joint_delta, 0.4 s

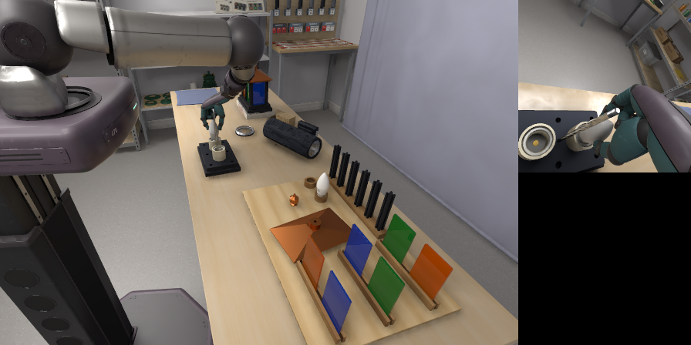R joints -24 96 67 64 -44 62 -91, 277 488 122, -1 0 -100, -94 33 1, 16, tips 11 25 124, 19 67 126, 7 45 70, -10 42 62, -21 40 56. Torso joints 840. Base. Camera 367 -487 578, 7 82 -56, 100 -8 1

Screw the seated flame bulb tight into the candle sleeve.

R501499500502500500501506t504495500i496504500m500500499r500500500l501500499 B500500500
